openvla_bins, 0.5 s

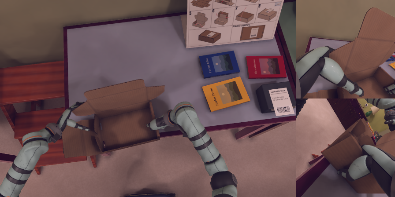R 30 121 1081, -9 18 98, -97 20 -12, 3, tips 13 29 103, 18 45 104, 4 45 104. L -232 69 953, 88 6 48, 13 93 -35, 81, tips 13 10 103, 18 -88 105, 3 -89 105. Base. Camera 1084, -3 -31 -95

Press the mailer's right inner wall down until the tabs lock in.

128 128 128 128 128 128 0 128 128 128 128 128 128 128 128 128 73 142 121 132 113 113 224 128 121 129 128 133 129 128 134 128 128 128 128
